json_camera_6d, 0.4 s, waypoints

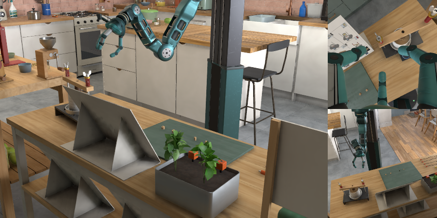R -282 -280 1779, -50 87 2, 18 9 98, 75, tips 0 -46 152, 40 23 152, -40 23 152. Base. Camera 713, 0 -94 -34
{"arm": {"position": [-0.282, -0.280, 1.779], "rotation": [-0.846, -0.494, 0.203, 0.184, 0.087, 0.979], "gripper": 0.075, "thumb": [0.000, -0.046, 0.152], "index": [0.040, 0.023, 0.152], "middle": [-0.040, 0.023, 0.152]}, "base": [0.000, 0.000, 0.000]}

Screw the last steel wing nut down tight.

{"done": true}
